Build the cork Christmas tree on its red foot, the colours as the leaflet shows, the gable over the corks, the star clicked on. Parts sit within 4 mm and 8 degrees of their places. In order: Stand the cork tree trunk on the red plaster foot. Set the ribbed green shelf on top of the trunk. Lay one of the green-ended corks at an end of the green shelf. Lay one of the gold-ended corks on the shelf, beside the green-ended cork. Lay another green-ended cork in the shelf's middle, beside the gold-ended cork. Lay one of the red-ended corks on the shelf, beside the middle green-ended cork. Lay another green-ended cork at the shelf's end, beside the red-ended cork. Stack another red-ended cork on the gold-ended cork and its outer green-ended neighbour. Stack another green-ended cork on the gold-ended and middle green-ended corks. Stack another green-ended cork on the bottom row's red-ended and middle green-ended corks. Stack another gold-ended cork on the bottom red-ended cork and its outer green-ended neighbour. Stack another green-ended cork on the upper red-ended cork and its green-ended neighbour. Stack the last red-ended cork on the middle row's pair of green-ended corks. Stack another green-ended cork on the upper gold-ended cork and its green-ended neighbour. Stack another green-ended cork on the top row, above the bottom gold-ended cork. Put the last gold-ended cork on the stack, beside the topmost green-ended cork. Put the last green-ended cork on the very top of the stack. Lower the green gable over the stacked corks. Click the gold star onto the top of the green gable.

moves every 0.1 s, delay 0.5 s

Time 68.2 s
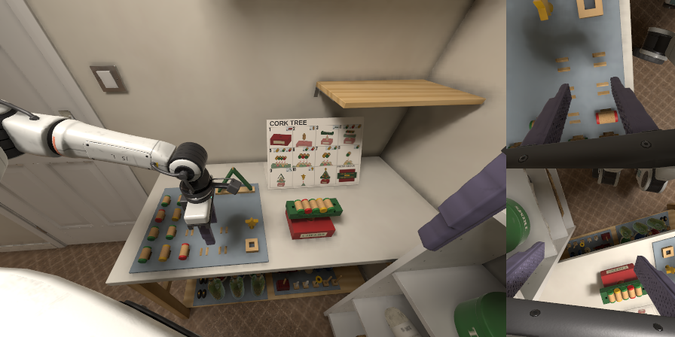C541 R571553269500600500406500535128e624505220 L467625315501600500508500400057e392537304 E520541

hold
hold
hold
L501510500
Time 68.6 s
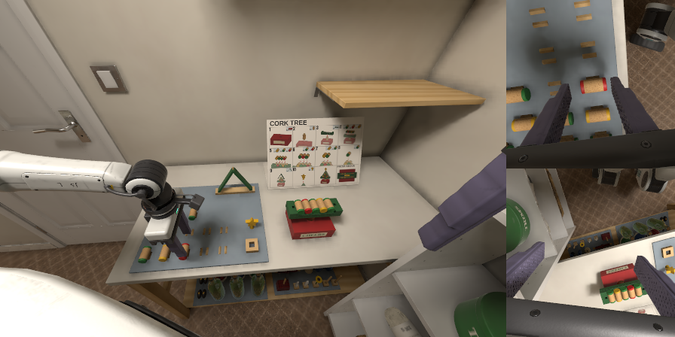C541 R571553269500600500406500535128e624505220 L451630310501600500508500400057e381541292 E520541

L501520500
L501524500
L500521500
L500512500
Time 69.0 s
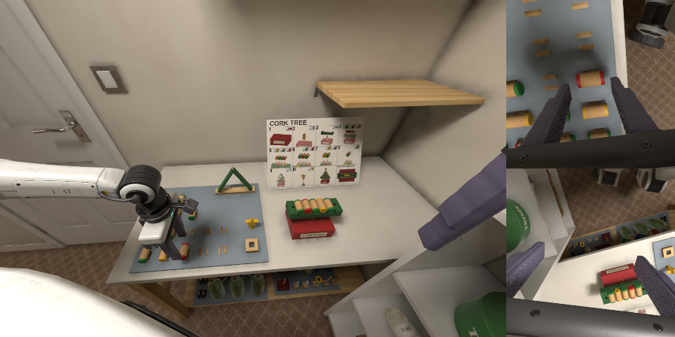C541 R571553269500600500406500535128e624505220 L448632310500600500508500400057e380542290 E520541

hold
hold
L500500499501500500474
hold
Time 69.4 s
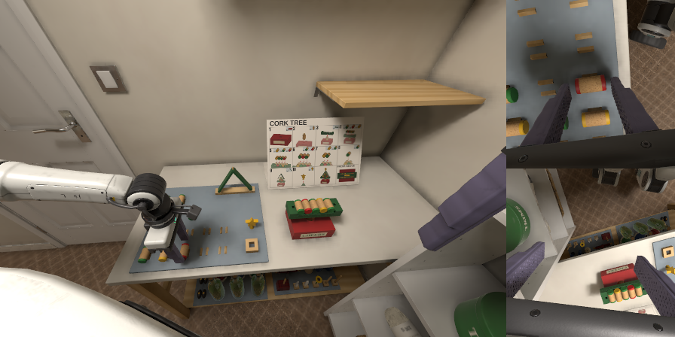C541 R571553269500600500406500535128e624505220 L449640310499600500508500400057e382543293 E520541

L500500500
hold
hold
hold
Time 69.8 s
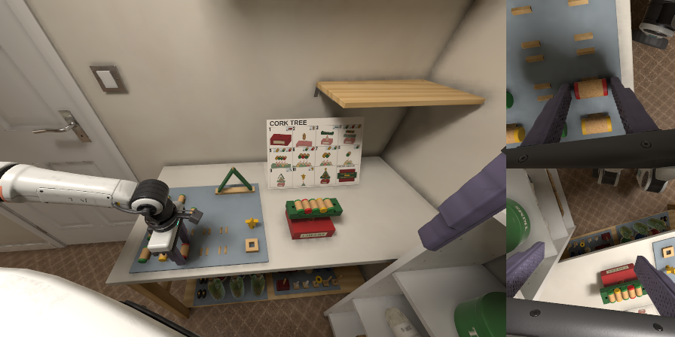C541 R571553269500600500406500535128e624505220 L449642310500600500508500400057e382544293 E520541

hold
hold
L501490500
L504479501
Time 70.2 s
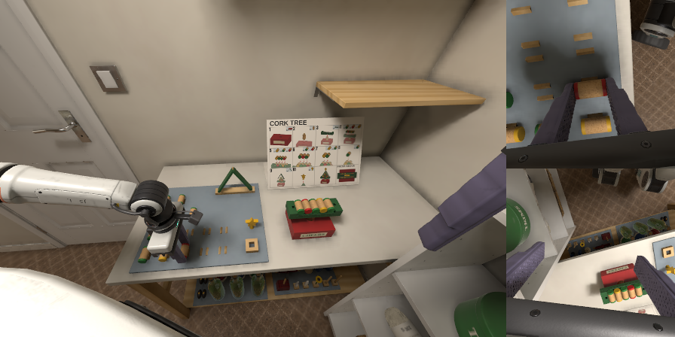C541 R571553269500600500406500535128e624505220 L449642310500600501508501400043e382544293 E520541

L516470503
L529467507
L540471510
L547477511499500500500
L551481512
L552484513
